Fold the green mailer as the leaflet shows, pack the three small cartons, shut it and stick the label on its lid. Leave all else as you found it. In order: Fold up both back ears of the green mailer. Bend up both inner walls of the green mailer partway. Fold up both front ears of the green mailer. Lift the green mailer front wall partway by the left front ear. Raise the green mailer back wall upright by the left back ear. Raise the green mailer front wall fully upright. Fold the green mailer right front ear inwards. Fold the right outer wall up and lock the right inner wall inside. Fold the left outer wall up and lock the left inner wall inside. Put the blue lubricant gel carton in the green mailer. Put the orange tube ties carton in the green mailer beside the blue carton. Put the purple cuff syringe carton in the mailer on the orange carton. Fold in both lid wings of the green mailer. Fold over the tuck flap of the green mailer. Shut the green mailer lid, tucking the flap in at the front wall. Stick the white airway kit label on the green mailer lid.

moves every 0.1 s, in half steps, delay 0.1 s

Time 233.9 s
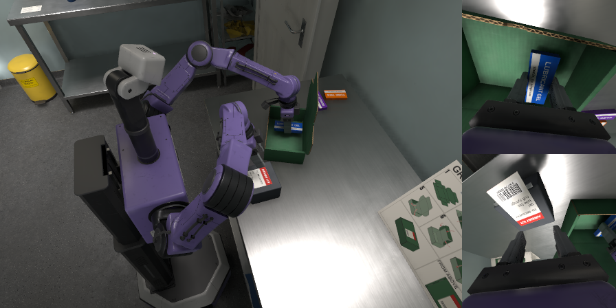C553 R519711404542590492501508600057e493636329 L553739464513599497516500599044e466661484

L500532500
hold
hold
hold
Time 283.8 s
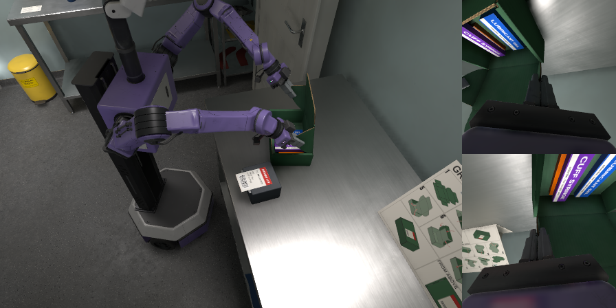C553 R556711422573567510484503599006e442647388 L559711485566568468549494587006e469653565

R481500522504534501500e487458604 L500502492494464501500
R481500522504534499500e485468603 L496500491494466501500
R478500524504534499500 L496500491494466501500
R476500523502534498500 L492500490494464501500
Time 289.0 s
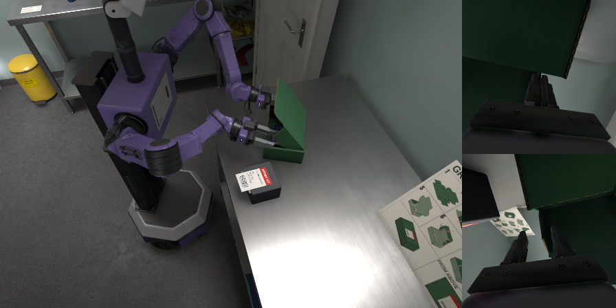C553 R531714429595526481520498598048e445664371 L552721483596525488511505599006e471648542

R450408485472446543500e367488428
R458402488471440545500e387498447
R461400491471438545500e419502467
R475404502472436543500e463492492
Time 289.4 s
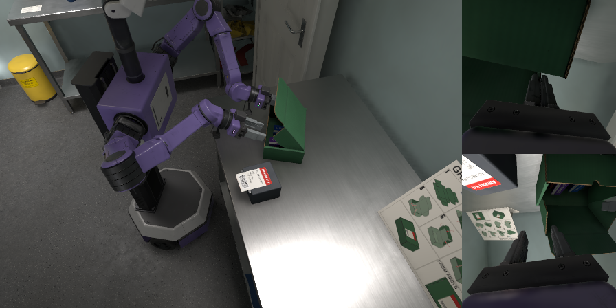C553 R521698425588548503489515598048e422660358 L552721483596525488511505599006e471648542

R492414519472434541500e509484514
R525434543474434531500
R557458566479436522500
R580478580483442512500
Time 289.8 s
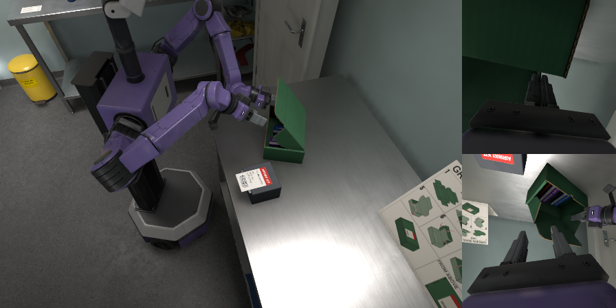C553 R519682428567570524447523581048e421658359 L552721483596525488511505599006e471648542

R590490584486448507500
R591494585488450506500
R592494583489452504500
R592494583489452504500e609528617
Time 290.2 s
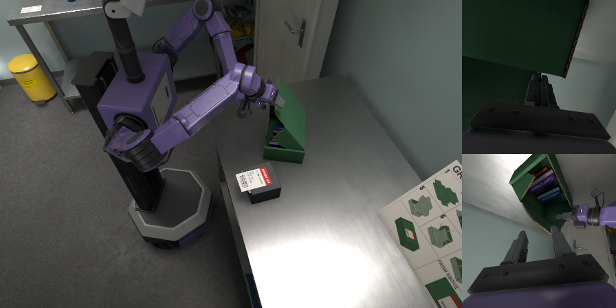C553 R534679442550578537420525555048e441655374 L552721483596525488511505599006e471648542

R586498581487454503500e601536634
R559516575489460502500
R528532566491466502500
R505528540
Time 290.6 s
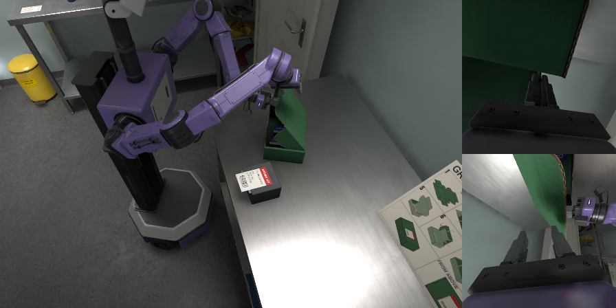C553 R549679457535583544407526527048e459661397 L552721483596525488511505599006e471648542

R500514516498492500500
hold
R500500500
hold
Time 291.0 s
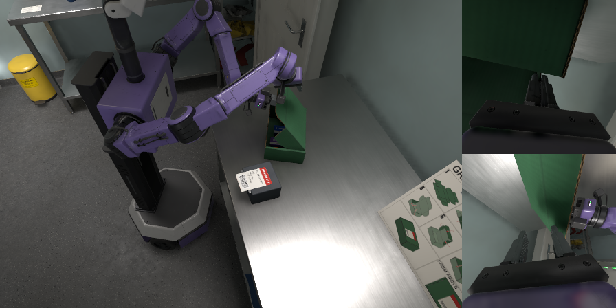C553 R550683463531584545405526518048e462663402 L552721483596525488511505599006e471648542

R498500500
R492506498500498500500
R486514499500496500500
R475522500500496500500
